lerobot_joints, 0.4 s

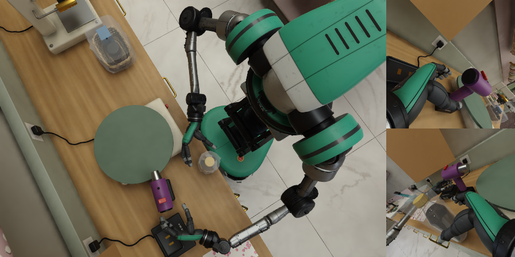R joints 25 57 -57 132 -160 18 -73, 360 28 133, -7 94 -34, 100 7 0, 96, tips 15 -12 123, 21 106 124, 4 106 125, -13 107 122, -28 104 102. L joints 24 31 -15 75 119 -50 2, 569 161 123, -2 -100 -6, -100 2 1, 80, tips 15 1 124, 21 -94 126, 4 -94 125, -12 -95 122, -28 -96 107. Torso joints 342. Camera 439 90 1150, -10 -17 -98, -86 52 0
{"right_j1.pos": 24.9, "right_j2.pos": 57.0, "right_j3.pos": -57.2, "right_j4.pos": 131.7, "right_j5.pos": -160.2, "right_j6.pos": 18.4, "right_j7.pos": -72.8, "right_grip.pos": 100, "right_thumb_x.pos": 15.0, "right_thumb_y.pos": -12.1, "right_thumb_z.pos": 123.1, "right_index_x.pos": 21.1, "right_index_y.pos": 105.7, "right_index_z.pos": 124.2, "right_middle_x.pos": 4.0, "right_middle_y.pos": 106.4, "right_middle_z.pos": 125.3, "right_ring_x.pos": -12.5, "right_ring_y.pos": 106.7, "right_ring_z.pos": 121.6, "right_little_x.pos": -28.1, "right_little_y.pos": 104.4, "right_little_z.pos": 102.2, "left_j1.pos": 23.6, "left_j2.pos": 31.4, "left_j3.pos": -14.6, "left_j4.pos": 75.2, "left_j5.pos": 119.3, "left_j6.pos": -50.1, "left_j7.pos": 2.1, "left_grip.pos": 83, "left_thumb_x.pos": 15.0, "left_thumb_y.pos": 0.8, "left_thumb_z.pos": 124.4, "left_index_x.pos": 21.1, "left_index_y.pos": -94.4, "left_index_z.pos": 125.6, "left_middle_x.pos": 4.0, "left_middle_y.pos": -94.2, "left_middle_z.pos": 125.3, "left_ring_x.pos": -12.5, "left_ring_y.pos": -94.8, "left_ring_z.pos": 121.6, "left_little_x.pos": -28.1, "left_little_y.pos": -96.0, "left_little_z.pos": 106.6, "t1.pos": 341.9}

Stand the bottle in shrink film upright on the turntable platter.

{"right_j1.pos": 18.0, "right_j2.pos": 44.4, "right_j3.pos": -53.6, "right_j4.pos": 128.1, "right_j5.pos": -160.3, "right_j6.pos": 24.5, "right_j7.pos": -82.8, "right_grip.pos": 94, "right_thumb_x.pos": 15.1, "right_thumb_y.pos": -3.6, "right_thumb_z.pos": 125.8, "right_index_x.pos": 21.0, "right_index_y.pos": 98.7, "right_index_z.pos": 126.2, "right_middle_x.pos": 4.0, "right_middle_y.pos": 101.4, "right_middle_z.pos": 125.3, "right_ring_x.pos": -12.5, "right_ring_y.pos": 101.7, "right_ring_z.pos": 121.6, "right_little_x.pos": -28.1, "right_little_y.pos": 101.4, "right_little_z.pos": 104.2, "left_j1.pos": 23.6, "left_j2.pos": 31.4, "left_j3.pos": -14.7, "left_j4.pos": 75.2, "left_j5.pos": 119.3, "left_j6.pos": -50.0, "left_j7.pos": 2.2, "left_grip.pos": 83, "left_thumb_x.pos": 14.7, "left_thumb_y.pos": 0.2, "left_thumb_z.pos": 124.8, "left_index_x.pos": 21.0, "left_index_y.pos": -94.0, "left_index_z.pos": 126.0, "left_middle_x.pos": 4.1, "left_middle_y.pos": -94.4, "left_middle_z.pos": 125.3, "left_ring_x.pos": -12.5, "left_ring_y.pos": -94.7, "left_ring_z.pos": 121.6, "left_little_x.pos": -28.1, "left_little_y.pos": -95.9, "left_little_z.pos": 106.7, "t1.pos": 341.7}
